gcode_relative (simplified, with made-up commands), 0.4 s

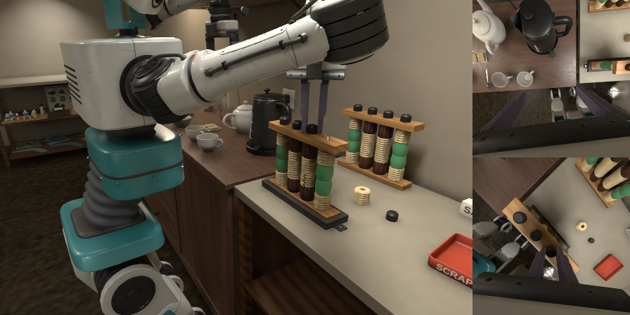R 412 -255 223, 0 0 -100, 58 -81 0, 26. L 400 141 313, 0 0 -100, 0 -100 0, 128. Base. Camera -153 -771 443, 51 78 -37, 83 -56 -2

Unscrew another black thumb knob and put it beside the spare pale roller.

T1 G91 G1 X-0.2 Y0.1 Z0.2 A-0.1 B0.0 C50.7 S0.4
